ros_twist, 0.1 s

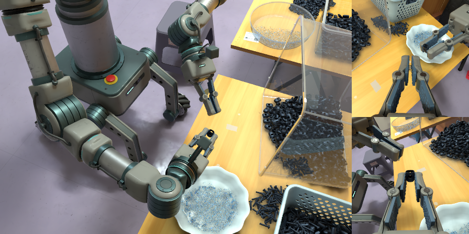R 556 -211 126, -3 95 -31, 97 -5 -25, 14. L 534 -139 148, 69 -54 -49, -55 -83 14, 3. Camera 736 -632 841, -32 50 -81, 86 50 -3

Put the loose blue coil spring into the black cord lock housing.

right_twist: {linear: {x: -0.020, y: 0.086, z: -0.007}, angular: {x: 0.73, y: 0.08, z: -0.02}}
right_gripper: {position: 0.000}
left_twist: {linear: {x: 0.002, y: 0.005, z: 0.102}, angular: {x: -0.63, y: -0.61, z: -0.02}}
left_gripper: {position: 0.000}
